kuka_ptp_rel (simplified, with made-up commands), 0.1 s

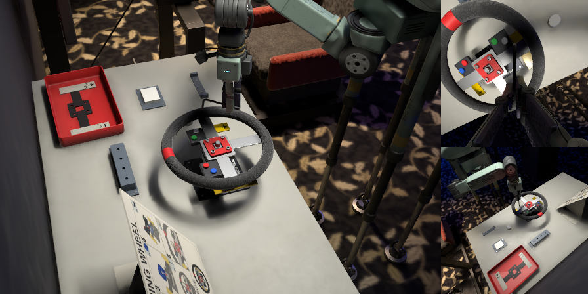R joints 46 113 -70 100 -60 99 95, 667 103 1042, -1 10 -100, -53 -84 -8, 4. Torso joints 618. Base. Camera 1033 967 1844, -26 -65 -71, -94 33 4

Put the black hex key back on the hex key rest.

PTP_REL {A1 2.87, A2 -0.53, A3 0.25, A4 0.57, A5 -1.95, A6 -1.60, A7 1.50}
GRIP(0.0)
